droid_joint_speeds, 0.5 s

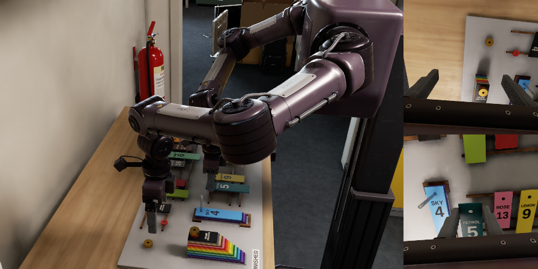R joints 62 17 -102 90 -68 -26 159, 359 -18 831, -1 2 -100, 2 -100 -2, 39. L joints 76 53 -96 95 -74 -10 133, 466 266 935, 0 0 -100, 2 -100 0, 110. Torso joints 850. Base. Camera 262 1047 1632, 11 -86 -50, -99 -14 3

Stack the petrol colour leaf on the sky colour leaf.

[0.05, -0.32, 0.18, -0.38, -0.09, 0.31, -0.08, 0.70, 0.00, 0.00, 0.00, 0.01, -0.01, 0.00, 0.01, 0.00, -0.002, 0.000, 0.000, 0.000]
